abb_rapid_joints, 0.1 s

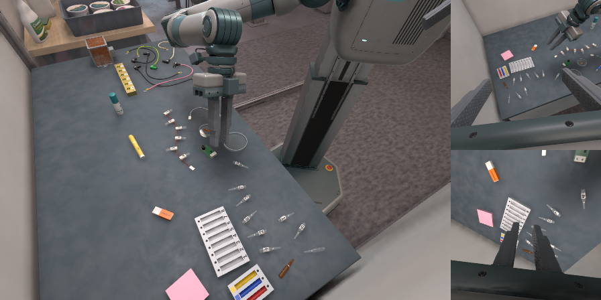R joints -4 68 15 136 -114 89 -12, 470 -448 208, 47 5 -88, -68 65 -33, 25. L joints 159 20 -135 130 -3 5 -34, 462 -70 498, 29 -71 -64, -92 -39 1, 128. Torso joints 797. Camera 852 -386 652, -62 -7 -78, -14 99 2
T_ROB_R: MoveAbsJ [-3.7,68.4,14.5,136.3,-114.0,89.1,-11.6], vmax, fine, tool0;
T_ROB_R: g_MoveTo 24.6;
T_ROB_L: MoveAbsJ [159.0,19.9,-135.1,129.6,-3.2,5.4,-34.2], vmax, fine, tool0;
T_ROB_L: g_MoveTo 128.0;
Set_torso [797.2];

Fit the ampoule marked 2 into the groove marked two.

T_ROB_R: MoveAbsJ [11.0,68.5,-3.9,134.1,-115.4,90.2,-15.6], vmax, fine, tool0;
T_ROB_L: MoveAbsJ [158.9,20.0,-135.0,129.6,-3.3,5.4,-34.2], vmax, fine, tool0;
